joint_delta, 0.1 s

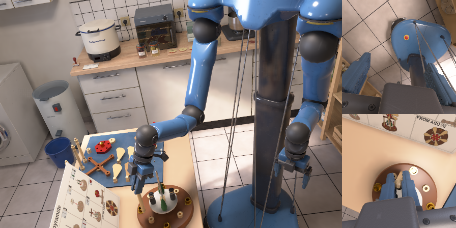R joints -8 23 96 -8 -96 18, 634 -172 199, 39 -9 -92, -22 -97 0, 14. L joints 8 -34 143 0 -108 -8, 220 235 126, 0 0 -100, 0 -100 0, 94. Torso joints 781. Base. Camera 1005 470 1008, -56 -60 -57, -65 75 -14

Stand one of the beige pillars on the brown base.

R469500483493512526486 L499500500500500501500 B500500500
